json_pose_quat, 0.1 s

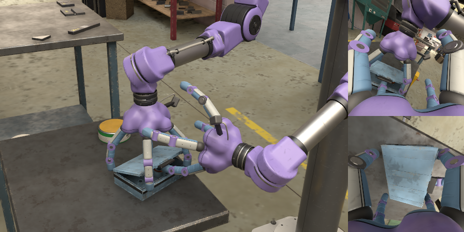R 668 -216 49, 0 4 -100, 67 74 3, 181, tips 0 -101 179, 100 1 179, 1 99 179, -100 -1 179. L 629 -154 164, 11 -99 2, -30 -1 95, 195, tips 0 110 179, 110 0 179, -1 -109 179, -110 0 179. Camera 1312 507 683, -64 -62 -45, -70 71 1
{"right": {"position": [0.668, -0.216, 0.049], "rotation": [0.008, -0.361, -0.932, -0.021], "gripper": 0.181, "thumb": [0.000, -0.101, 0.179], "index": [0.100, 0.001, 0.179], "middle": [0.001, 0.099, 0.179], "ring": [-0.100, -0.001, 0.179]}, "left": {"position": [0.629, -0.154, 0.164], "rotation": [0.699, 0.696, -0.070, 0.149], "gripper": 0.195, "thumb": [0.000, 0.110, 0.179], "index": [0.110, 0.000, 0.179], "middle": [-0.001, -0.109, 0.179], "ring": [-0.110, 0.000, 0.179]}}

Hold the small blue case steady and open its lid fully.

{"right": {"position": [0.669, -0.224, 0.062], "rotation": [0.003, -0.364, -0.932, -0.006], "gripper": 0.180, "thumb": [0.000, -0.099, 0.179], "middle": [0.001, 0.100, 0.178], "ring": [-0.099, 0.000, 0.179]}, "left": {"position": [0.629, -0.153, 0.164]}}
